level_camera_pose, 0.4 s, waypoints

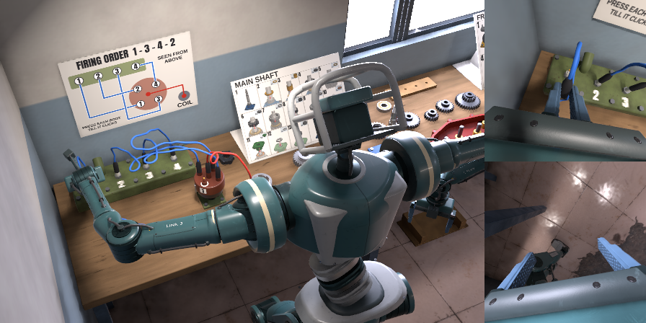R 568 1515 1215, 0 100 0, 92 0 -39, 110. L -542 1297 1245, -30 70 65, 91 0 42, 16. Base. Camera 2211, -2 70 71, 100 3 0
R642879554500600500592500461110 L364824561470570565591500542016 B500500500

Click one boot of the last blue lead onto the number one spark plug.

L360831576466551579592502539000
